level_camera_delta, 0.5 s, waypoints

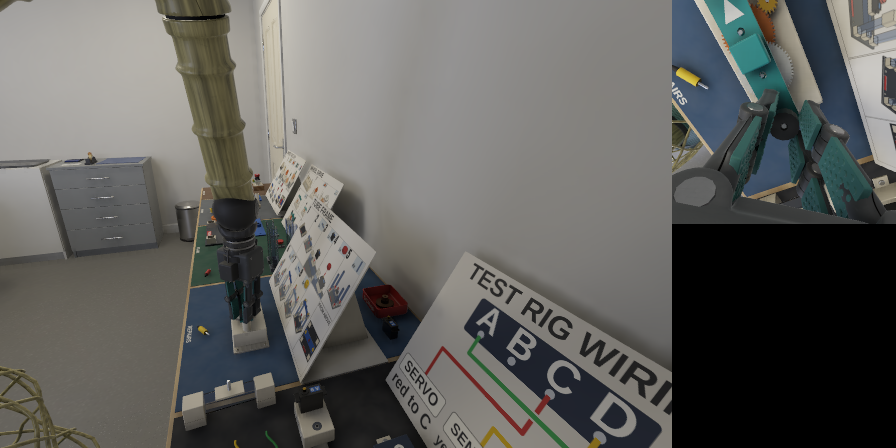R -197 426 629, -1 100 1, 92 1 -38, 22. Camera 520, 0 34 94, 100 -1 0

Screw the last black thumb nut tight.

R501499497497623500491
